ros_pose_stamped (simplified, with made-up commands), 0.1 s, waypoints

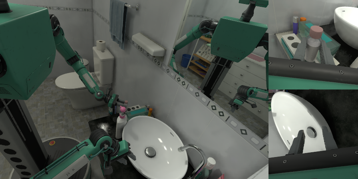R 558 -220 184, 62 5 -78, -77 -12 -62, 40. L 537 239 103, 96 -21 -16, -21 -98 0, 29. Base. Camera 487 -559 852, 10 80 -60, 99 -3 13
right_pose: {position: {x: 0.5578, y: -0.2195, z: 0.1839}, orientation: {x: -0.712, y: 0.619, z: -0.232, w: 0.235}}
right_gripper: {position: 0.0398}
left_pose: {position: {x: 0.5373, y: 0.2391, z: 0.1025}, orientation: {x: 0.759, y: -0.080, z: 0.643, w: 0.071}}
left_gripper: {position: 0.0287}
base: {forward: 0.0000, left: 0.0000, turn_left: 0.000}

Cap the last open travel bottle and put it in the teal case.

right_pose: {position: {x: 0.5572, y: -0.2185, z: 0.1837}, orientation: {x: -0.712, y: 0.620, z: -0.232, w: 0.235}}
left_pose: {position: {x: 0.5373, y: 0.2399, z: 0.0981}, orientation: {x: 0.759, y: -0.080, z: 0.643, w: 0.069}}
left_gripper: {position: 0.0196}
base: {forward: 0.0000, left: -0.0002, turn_left: 0.000}
